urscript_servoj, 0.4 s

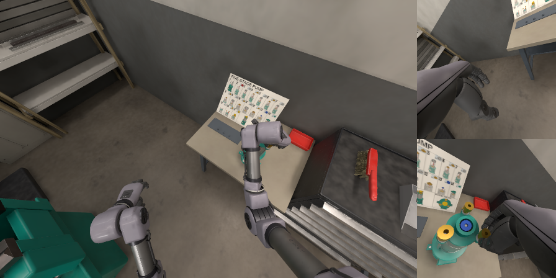R joints 22 -5 105 -43 -108 54, 484 -342 1056, 1 0 -100, 29 -96 0, 19, tips 15 29 124, 22 63 126, 5 63 126, -12 42 57, -27 39 53. L joints -15 -8 140 -7 -88 -9, 347 262 984, -1 6 -100, -100 2 1, 60, tips 15 -10 125, 24 -84 126, 5 -84 125, -14 -85 122, -36 -84 109. Torso joints 547. Base. Camera 225 -9 1643, 48 -7 -87, -14 -99 0
servoj([0.3769, -0.0865, 1.8271, -0.7428, -1.8893, 0.9420]) # right
rq_move(204) # right
set_thumb([0.015, 0.029, 0.124]) # right
set_index([0.022, 0.063, 0.126]) # right
set_middle([0.005, 0.063, 0.126]) # right
set_ring([-0.012, 0.042, 0.057]) # right
set_little([-0.027, 0.039, 0.053]) # right
servoj([-0.2606, -0.1350, 2.4434, -0.1179, -1.5417, -0.1523]) # left
rq_move(97) # left
set_thumb([0.015, -0.010, 0.125]) # left
set_index([0.024, -0.084, 0.126]) # left
set_middle([0.005, -0.084, 0.125]) # left
set_ring([-0.014, -0.085, 0.122]) # left
set_little([-0.036, -0.084, 0.109]) # left
set_torso([0.547])
set_base([0.000, 0.000, 0.0000])

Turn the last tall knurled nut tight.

servoj([0.2368, 0.1124, 2.0993, -0.1812, -1.7584, 0.4051]) # right
rq_move(194) # right
set_thumb([0.015, 0.027, 0.124]) # right
set_index([0.022, 0.066, 0.126]) # right
set_middle([0.005, 0.066, 0.125]) # right
set_ring([-0.012, 0.041, 0.057]) # right
servoj([-0.2600, -0.1371, 2.4432, -0.1182, -1.5422, -0.1534]) # left
rq_move(96) # left
set_thumb([0.015, -0.009, 0.125]) # left
set_base([0.000, 0.000, 0.0001])
